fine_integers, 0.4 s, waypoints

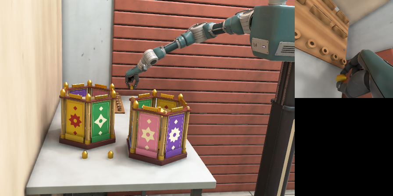R 584 -516 78, -7 -25 -96, 96 -29 1, 6, tips 15 31 124, 16 60 125, 6 43 71, -10 40 62, -21 40 56. Base. Camera 793 1193 514, -17 -94 -28, -98 16 7
58401,-51628,7761,23808,17617,-3151,560,1472,3109,12403,1556,5993,12528,617,4345,7051,-956,4005,6224,-2080,3981,5621,0,0,0

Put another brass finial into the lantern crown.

59772,-42324,11976,23822,17630,-3183,0,1679,4605,12003,1752,4672,12056,620,4353,6612,-950,4049,5801,-2086,4025,5329,-7,6,2
